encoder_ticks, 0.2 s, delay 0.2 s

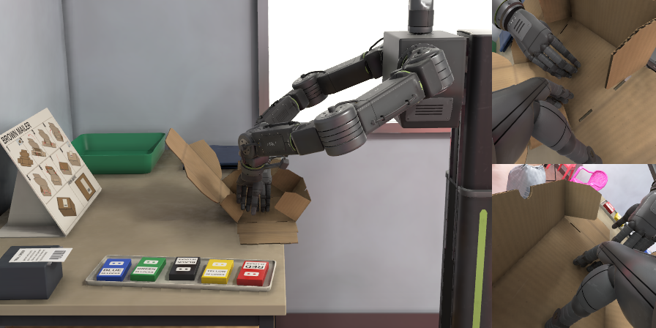R joints 65 31 -95 87 98 -41 -49, 464 -17 812, 0 2 -100, -4 100 2, 81, tips 14 -11 103, 17 85 106, 4 90 104, -11 90 102, -24 88 86. L joints 66 43 -89 95 81 -54 -38, 497 133 842, 10 23 -97, -8 97 22, 81, tips 13 10 103, 18 -89 104, 4 -90 105, -11 -89 102, -24 -88 86. Torso joints 748. Base. Camera 437 1910 1425, 4 -97 -25, -100 -4 -2
2788,2396,967,3033,3162,1576,1492,81,14,-11,103,17,85,106,4,90,104,-11,90,102,-24,88,86,2804,2535,1041,3126,2964,1438,1611,81,13,10,103,18,-89,104,4,-90,105,-11,-89,102,-24,-88,86,748,0,0,2048

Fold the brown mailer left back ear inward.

2779,2388,962,3015,3161,1576,1485,71,13,-5,105,17,87,105,3,88,106,-11,91,102,-24,87,87,2804,2527,1052,3112,3009,1412,1596,81,13,10,103,17,-89,104,4,-90,105,-11,-90,102,-24,-88,86,747,0,0,2048
